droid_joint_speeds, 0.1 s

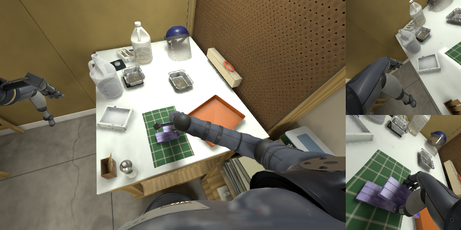R joints 23 30 -55 105 4 -74 62, 493 -122 943, 0 0 -100, 100 -7 0, 54, tips 15 9 124, 21 78 125, 4 78 125, -12 78 121, -28 74 109. L joints 41 54 -22 126 52 -98 41, 492 281 1238, 0 0 -100, -100 0 0, 96, tips 15 12 123, 21 -106 124, 4 -106 125, -12 -107 122, -28 -104 102. Torso joints 900. Base. Head -15 55. Camera 120 -19 1601, 55 -15 -82, -26 -97 0

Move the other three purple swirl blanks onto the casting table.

[-0.01, -0.12, -0.16, -0.17, -0.03, 0.29, -0.17, 0.59, 0.000, 0.000, 0.000, 0.000, 0.000, 0.000, 0.000, 0.000, 0.000, 0.000, 0.000, 0.000, 0.000, 0.000, 0.000, 0.00, 0.00, 0.00, 0.00, 0.00, 0.00, 0.00, 0.00, 0.000, 0.000, 0.000, 0.000, 0.000, 0.000, 0.000, 0.000, 0.000, 0.000, 0.000, 0.000, 0.000, 0.000, 0.000, 0.000, 0.000, 0.000, 0.00, 0.00, 0.00]
